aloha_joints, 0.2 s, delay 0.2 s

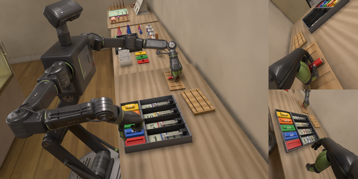R joints 92 91 -87 103 115 -66 -44, 403 -406 192, 1 0 -100, 63 78 0, 59, tips 15 10 124, 24 84 125, 7 84 126, -10 40 66, -21 39 59. L joints 65 41 -66 45 110 -75 -83, 570 321 20, -1 0 -100, -22 98 0, 6, tips 18 -31 107, 18 -61 108, 6 -44 66, -9 -40 59, -21 -40 54. Torso joints 454. Base. Camera 598 -1096 847, -19 83 -53, 98 14 -12
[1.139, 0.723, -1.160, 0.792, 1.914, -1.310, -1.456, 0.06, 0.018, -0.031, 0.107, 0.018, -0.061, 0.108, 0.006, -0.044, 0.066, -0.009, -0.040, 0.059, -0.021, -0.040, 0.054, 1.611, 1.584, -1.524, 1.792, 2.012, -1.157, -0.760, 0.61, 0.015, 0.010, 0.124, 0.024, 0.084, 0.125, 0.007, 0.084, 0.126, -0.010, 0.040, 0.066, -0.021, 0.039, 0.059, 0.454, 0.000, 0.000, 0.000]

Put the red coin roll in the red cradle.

[1.205, 0.812, -1.192, 1.063, 1.918, -1.290, -1.240, 0.00, 0.019, -0.042, 0.101, 0.020, -0.048, 0.102, 0.006, -0.044, 0.063, -0.010, -0.042, 0.057, -0.021, -0.042, 0.050, 1.613, 1.584, -1.522, 1.792, 2.013, -1.161, -0.759, 0.61, 0.015, 0.010, 0.124, 0.024, 0.084, 0.125, 0.007, 0.083, 0.126, -0.010, 0.041, 0.066, -0.021, 0.039, 0.059, 0.452, 0.000, 0.000, 0.000]
